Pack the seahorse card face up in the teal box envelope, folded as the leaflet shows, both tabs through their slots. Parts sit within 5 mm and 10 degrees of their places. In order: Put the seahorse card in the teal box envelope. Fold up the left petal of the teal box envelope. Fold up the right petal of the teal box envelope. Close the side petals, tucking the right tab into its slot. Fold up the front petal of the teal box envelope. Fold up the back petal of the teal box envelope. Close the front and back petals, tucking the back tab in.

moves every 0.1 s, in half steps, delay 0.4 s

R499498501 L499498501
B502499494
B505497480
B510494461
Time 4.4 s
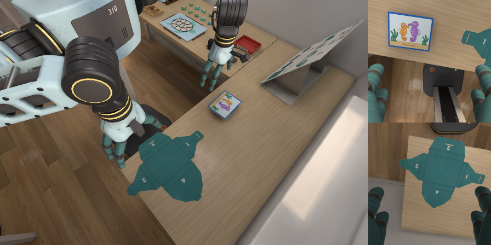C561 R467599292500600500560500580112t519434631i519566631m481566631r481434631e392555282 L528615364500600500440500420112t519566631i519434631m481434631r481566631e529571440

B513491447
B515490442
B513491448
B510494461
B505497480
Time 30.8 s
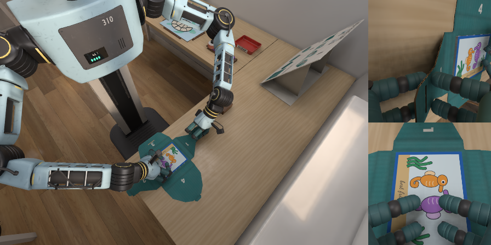C561 R477673298545580539565500424018t519483609i519517609m481517609r481483609e380604280 L508670325453579460440438449001t519508609i519491609m481491609r481509609e535601419

L456462466534500460500i500507494m500507494r500492494e498448403
L459470468543500447500i500506495r500493495e489438379
Rr500496503 L465476470545500444500i500506496m500506496e473450373
L471480475538500451500e465458381
L475484480531500461500
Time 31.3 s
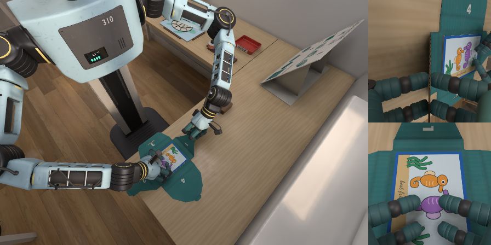C561 R477673298545580539565500424018t519483609i519517609m481517609r481483609e380604280 L504665322455581462439441447000t519506608i519494608m481494608r481507608e536599416

L480488483524500470500
Rm500505503 L483492486519500477500
L487492488514500481500
Rr500495503 L490494493508500489500t500497497i500505497m500504497r500495496
L503498502491500509500t500499499i500502499m500502499r500498499
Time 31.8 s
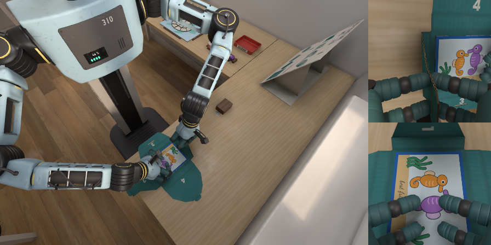C561 R477673298545580539565500424018t519483609i519517609m481517609r481483609e380604280 L497661316485598488425481436000t519506608i519494607m481494607r481506608e532589393

Rm500505504 L518502516475500531500t500501500i500499500m500499500r500501500
L532506528458500551500t500503500i500497500m500497500r500503500
L540512536448500561500t500505500i500495500m500495500r500505500
L540516536447500563500t500515500i500482501m500482501r500517500
R498506503r500496503 L538516532454498553500t500517501i500482502m500482502r500518501
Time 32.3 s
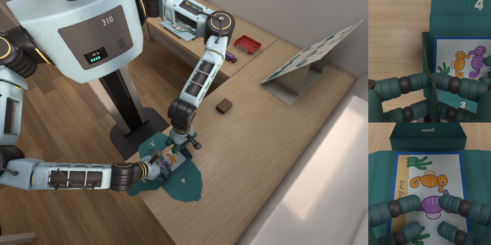C561 R477673298545580539565500424018t519483609i519517609m481517609r481483609e380604280 L495660314496600496424495435000t519507608i519494607m481494607r481507608e527586384

R493488500 L533502526475498529500t500513501i500486502m500486502r500514501
R486468492t500494500i500506500m500512503r500489503 L526480521496498502500t500497500i500502500m500502500r500498500
R465446473t500491501i500509501m500516503r500486503 L519448518518500478500t500493500i500507500
R444434455498494496500t500492502m500508500r500493500 L510424514530504462500
R430448440483468490500i500505501m500501498r500499498 L488420496521520454500
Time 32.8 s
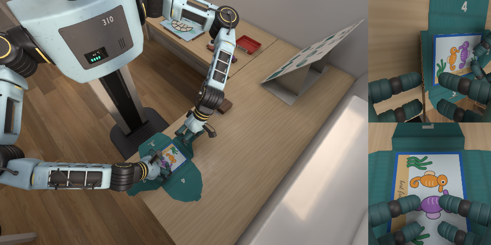C561 R477673298545580539565500424018t519483609i519517609m481517609r481482609e380604280 L501662320460585467435448445023t519520609i519480609m481481609r481520609e536596411

R429470434467440484500m500498498r500502498e462472498 L464434474502542452500r500498500e494450429
R435492436452414481500 L448464460476570461500e490476441
R444504438445402478500 L442492454459592471500e491498461
R448510443441394475500 L443510456449606478500
R451512445440394474500 L443516456444610482500
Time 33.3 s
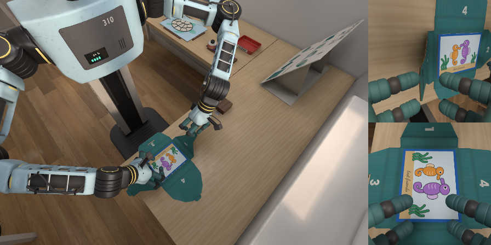C561 R470664291545580539568497427034t519475610i519525610m481528612r481473612e372600279 L505652323469591473429459443019t519517609i519482609m481482609r481518609e537589412

R451512445440392474500 L442516454441612482500
R451514448440396474500 L444518455440610484500
R455522453446408479500 L447528457444604485500
R464532464457426484500 L455538463451590487500
R477542476473454490500 L469558475465562490500
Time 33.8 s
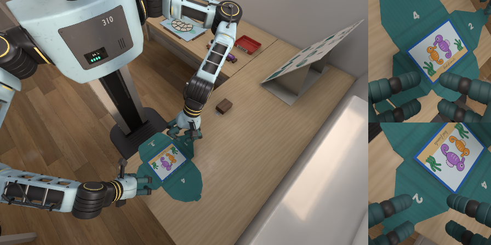C561 R458664278535587534594466491035t519474611i519526610m481526611r481474610e367596279 L494649314472590467404472505018t519517609i519483609m481482609r481517609e536588403

R490546490 L482572487479534495500
R498534499 L492576497
L499566502
L500544503
R499500502 L500522503
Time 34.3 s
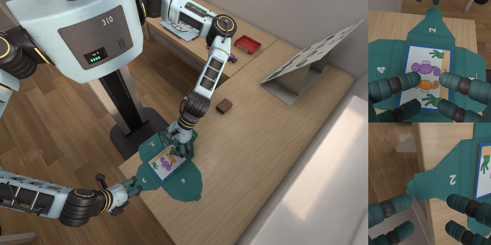C561 R450669269531592523575461554035t519474611i519526610m481526611r481474610e363596280 L484654305457581461428495569018t519517609i519483609m481482609r481517609e532597398

hold
hold
hold
hold
hold
